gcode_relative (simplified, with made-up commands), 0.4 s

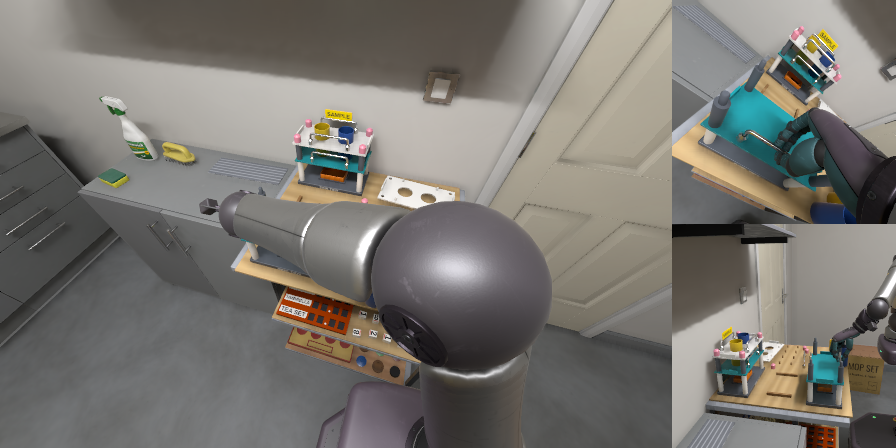R 383 423 1001, 4 0 -100, 100 1 4, 3, tips 14 37 124, 23 55 125, 6 55 125, -10 43 56, -22 42 51. Base. Camera 16 178 1517, 64 19 -75, 28 -96 0

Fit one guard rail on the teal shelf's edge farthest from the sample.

G91 G1 X0.0 Y-0.3 Z-4.8
M100 (thumb) -1.0 -11.3 3.6
M100 (index) 1.1 5.9 1.9
M100 (middle) 0.3 5.4 2.4
